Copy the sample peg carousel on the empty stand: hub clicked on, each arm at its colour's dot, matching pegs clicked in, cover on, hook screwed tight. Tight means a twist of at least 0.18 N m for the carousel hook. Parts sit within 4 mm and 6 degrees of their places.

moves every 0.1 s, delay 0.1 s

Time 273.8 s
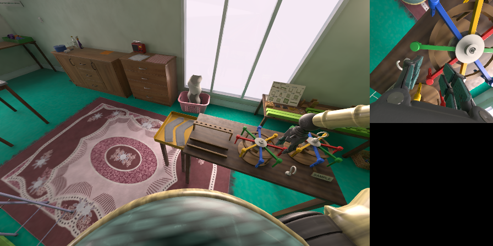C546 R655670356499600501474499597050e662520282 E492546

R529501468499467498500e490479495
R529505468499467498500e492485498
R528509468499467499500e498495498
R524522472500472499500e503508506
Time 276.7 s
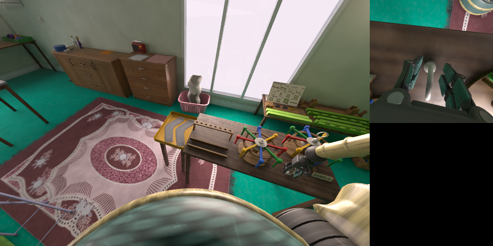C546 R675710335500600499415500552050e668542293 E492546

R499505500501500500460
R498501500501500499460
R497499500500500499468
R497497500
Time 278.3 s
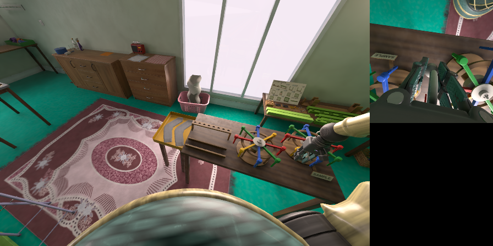C546 R662669340500600500412500548026e642502285 E492546

R461499542500490500500e506518517
R463502542500490501500e509521515
R465504541500491501500e508520515
R466505540501491501500e501516519
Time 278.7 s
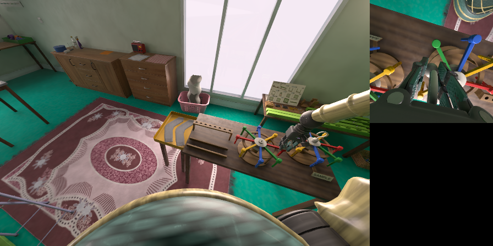C546 R650665358501600499406501534026e646504296 E492546

R469508539501491502500e494511523
R470509535501492501500e491510523
R477510522501494500500e494509518
R486511508e498508511
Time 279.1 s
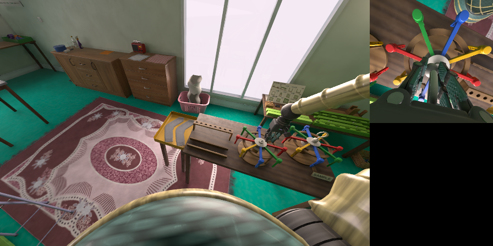C546 R636667375500600499402500522026e643510307 E492546

R493509501e502506504
R496505499e503504500
R499503500e504502497
Re503502497
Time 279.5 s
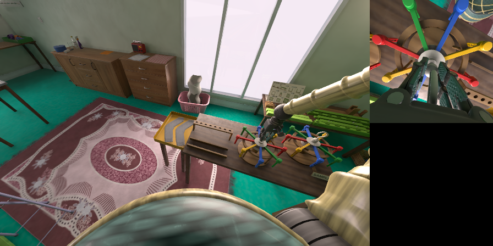C546 R632671377501600500402500520026e642513312 E492546

hold
hold
hold
R497500499500500500500
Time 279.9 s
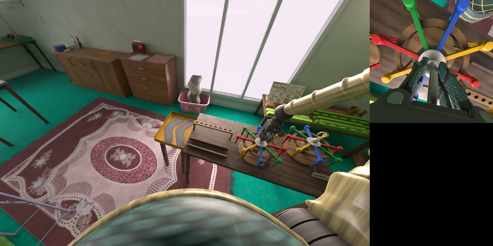C546 R633672377500600500402500520026e643514312 E492546

hold
hold
R500500500
hold
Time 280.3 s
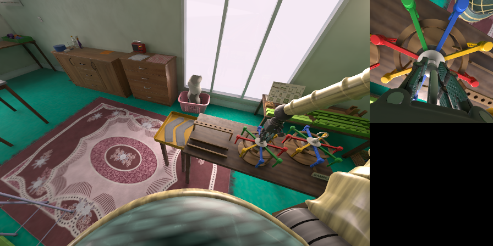C546 R633671377500600500402500520026e644514312 E492546

hold
hold
hold
hold
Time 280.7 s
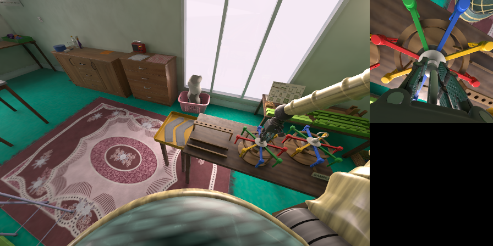C546 R633672377500600500402500520026e643514312 E492546

R499503499
R499506499
R500508500
R499508500
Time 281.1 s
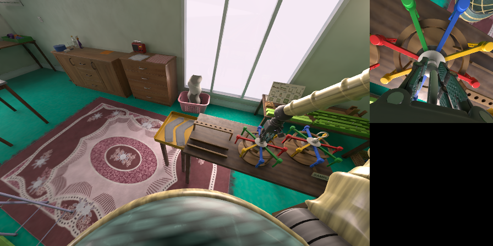C546 R633672377500600500402500520026e643514313 E492546

R499508499
R499507499
hold
hold
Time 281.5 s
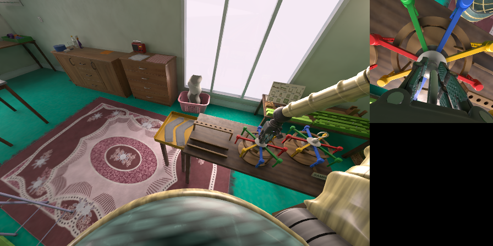C546 R634675377500600500402500520026e643516314 E492546

R499502499500511500500
R499502499500525500500
R499502499500536501500
R499502499500544501500
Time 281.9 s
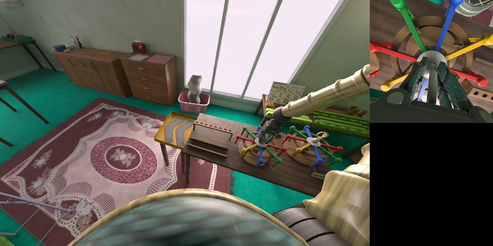C546 R634675378500600500407500537026e640515317 E492546

R499502499500551501500
R498502499500554501500
R498502499500555501500
R498502499501555501500e469490519
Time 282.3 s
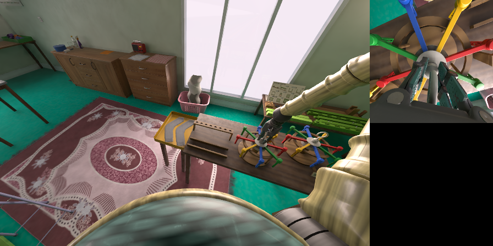C546 R634675378500600500455500589026e629510325 E492546

R498502499501555500500
R498502499500555500500
R498502499500555500500
R498502499500555500500
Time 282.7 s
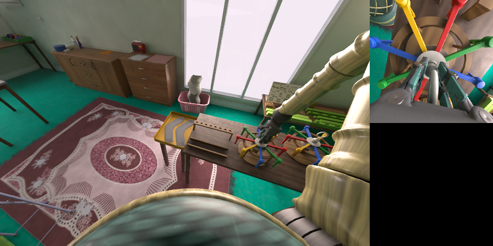C546 R634676377500600500535500594026e617508333 E492546

R498502499501555501500
R498502499501556501500
R498502499500556501500
R498502499500555501500
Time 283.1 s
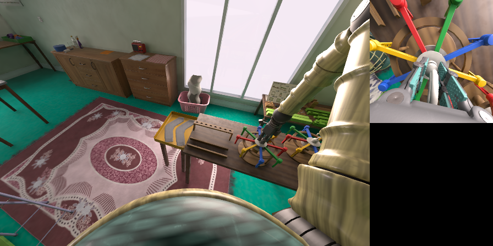C546 R634676377500600500593500537026e607508339 E492546

R498502499500555501500
R498502499500555501500e470503515
R498502499500555501500
R498503499501555501500
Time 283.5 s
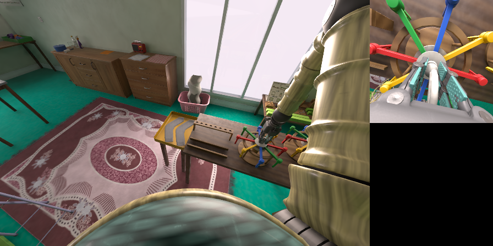C546 R634675377500600500590500457026e595509345 E492546

R498503499501555501500
R498503498501555501500
R497503498501555501500e464511516
R497503498501555501500
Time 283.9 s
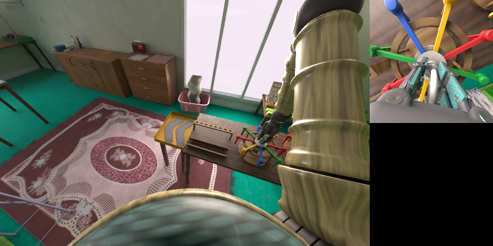C546 R634675378501600500529500404026e582512352 E492546

R497503498500555501500
R497503498500555501500
R497503498500555501500
R497503498500555501500
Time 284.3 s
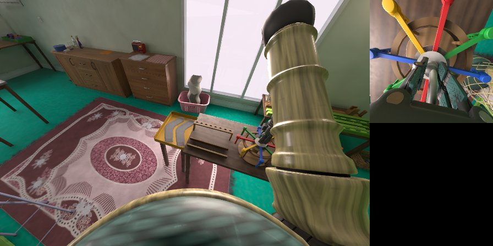C546 R634675378500600500450500414026e567520359 E492546

R497503498500555500500e470519510
R497503498500555500500e472519509
R497503498501553501500e475518508
R496503498501549501500
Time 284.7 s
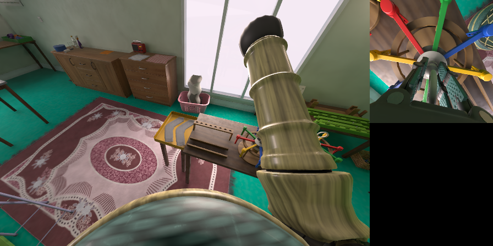C546 R634675378500600500402500478026e555528363 E492546

R497503498500540500500
R496503498500530501500
R496503498500517501500
hold
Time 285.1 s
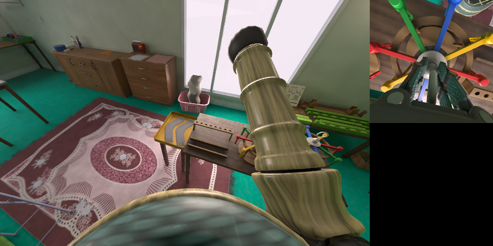C546 R634675378500600500407500538026e549533365 E492546

R496503498500502501500
hold
hold
R496500498
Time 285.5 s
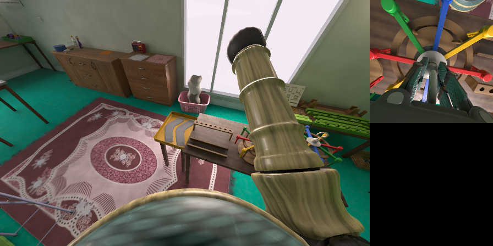C546 R634675378501600500410500543026e548534365 E492546

R496497498
hold
hold
R496497498500500500530
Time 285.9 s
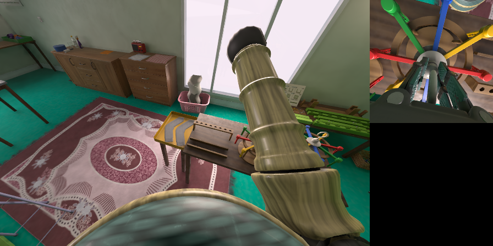C546 R634675377500600500410500543026e548533365 E492546

hold
hold
hold
hold
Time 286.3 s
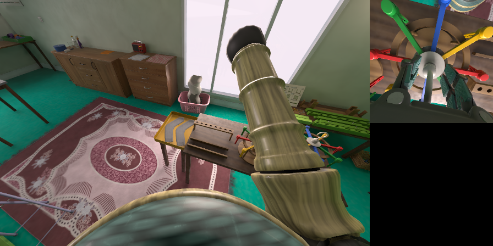C546 R634674377501600500410500543056e548533365 E492546

hold
R500500499500493500524e499499499
R499500499500482500500
R499501500500471500500
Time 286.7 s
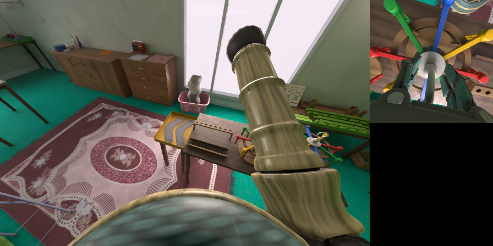C546 R634674377500600500407500536062e548532365 E492546

R501501500499460500500e513486495
R501501499499452500500
R499500500500448500500e519481492
R500500500500447500500
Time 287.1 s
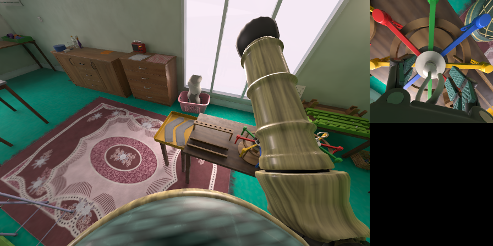C546 R633674377500600500404500473080e554527363 E492546

R500500500500447500500
R500501500500447499500e526479488
R500501500500447499500
R499501500500447500500
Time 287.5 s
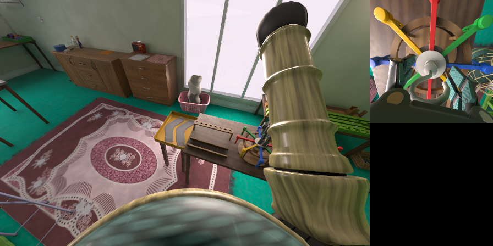C546 R633675377500600500453500412080e565520359 E492546

R499500500499446500500
R501500499499446499500e528484485
R500500500500447499500
R499501500500447500500
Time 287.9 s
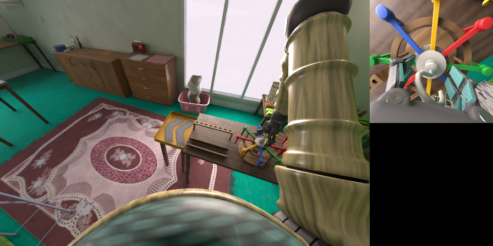C546 R634675377500600500533500406080e579513353 E492546

R500501500500447500500
R500501500500447500500e525491485
R500501500499447499500
R499500500499447499500
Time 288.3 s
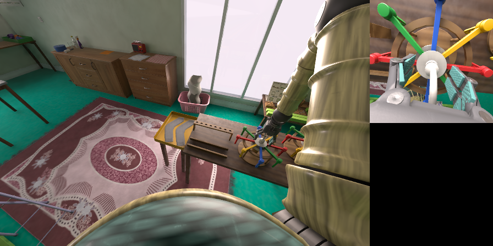C546 R633675377500600500591500459080e593509346 E492546

R499500500500447500500
R500501499500447500500
R500501499500447499500
R499501500500447499500
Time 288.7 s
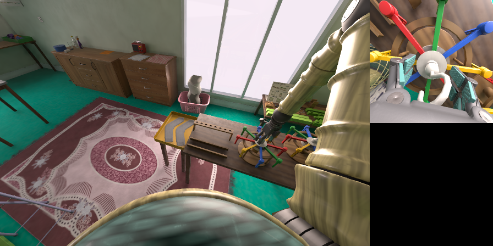C546 R633675377500600500592500539080e604507340 E492546

R499500500500447500500
R500501499500447500500
R500501500500448499500
R500501500500448499500
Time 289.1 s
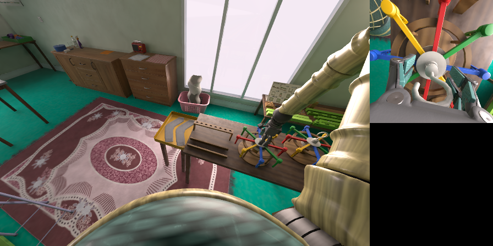C546 R633675377500600500535500594080e616508333 E492546

R499500501500447499500e522501483
R500501499499447499500
R499501499499447499500
R499501500500448500466
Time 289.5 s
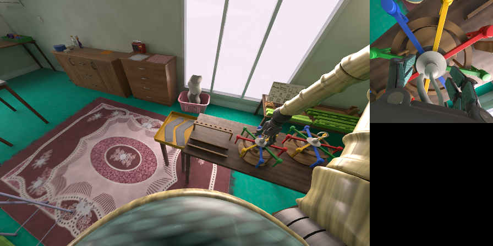C546 R634675377500600500456501590080e626509327 E492546

R500501499500451500500
R500501499500457500500
R499501500500465500500
R499500500500477499460
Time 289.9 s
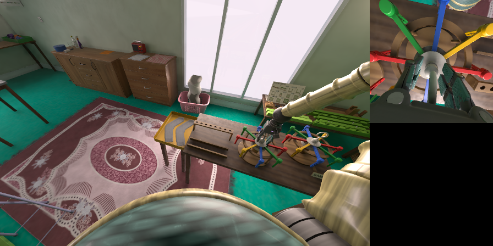C546 R633676377500600500408500540046e639514318 E492546

R499500500500491499460
R499500500500499500466
R499501500
R499501500500506500500
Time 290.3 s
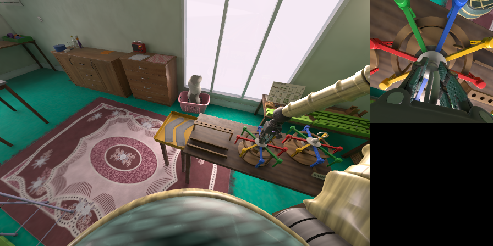C546 R634675377500600500404500526026e642516315 E492546

R499501500500517500500
R499501500500530501500
R499501500500541501500
R499501499501548501500
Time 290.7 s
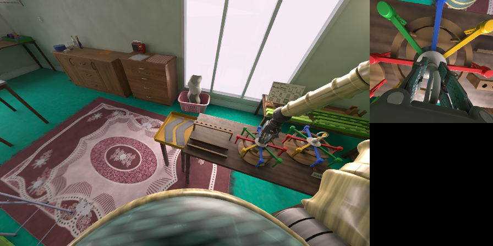C546 R634676377500600500417500556026e638514318 E492546

R499501500501552500500
R499501500500554500500e467488520
R499501499500554500500
R499501499500554500500
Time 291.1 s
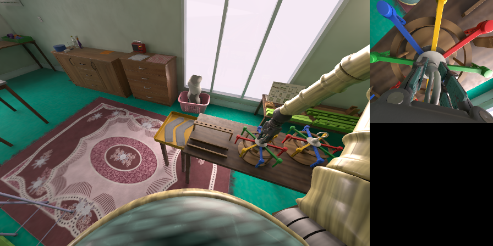C546 R634675377500600500483500598026e626509327 E492546

R499501499500554500500
R499501499501554500500
R499501499501554500500
R499501499500554500500
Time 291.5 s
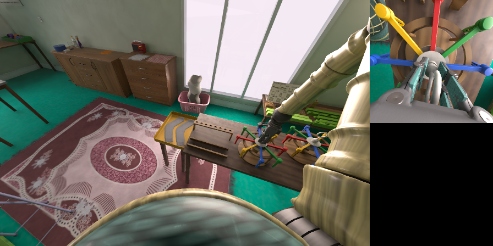C546 R634675377500600500561500580026e615508334 E492546

R499501499500554500500e472497515
R498501499500554500500
R498501498500554501500
R498501498500554501500e472500513
